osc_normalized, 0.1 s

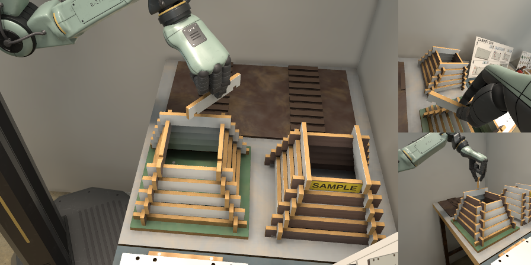R 407 -239 240, 11 1 -99, 27 -96 2, 0, tips 19 45 149, 22 68 150, 8 54 76, -13 51 67. Base. Camera 160 -864 818, 22 65 -73, 94 -34 -2

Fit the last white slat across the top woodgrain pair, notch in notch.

[-0.071, -0.072, -0.006, 0.007, 0.003, -0.182, 1.00, 0.000, 0.000, 0.000, 0.000, 0.000, 0.000, 0.000, 0.000, 0.000, 0.000, 0.000, 0.000, 0.000, 0.000, 0.000]
